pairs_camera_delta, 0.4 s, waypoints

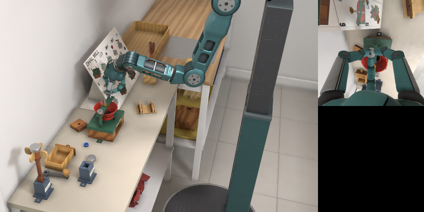R -219 -71 1885, -26 69 68, 68 63 -38, 15, tips 0 -14 150, 15 9 151, -14 8 151. Base. Camera 1229, 4 -81 -58

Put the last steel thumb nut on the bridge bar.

position x=+0 y=+3 z=+2 rotation rx=+2.9 ry=-0.5 rz=+1.0 grip=-14 thumb thumb_x=+0 thumb_y=+9 thumb_z=-4 index index_x=-16 index_y=-9 index_z=-9 middle middle_x=+15 middle_y=-9 middle_z=-9 | base forward=+0 left=+0 turn_left=+0.0
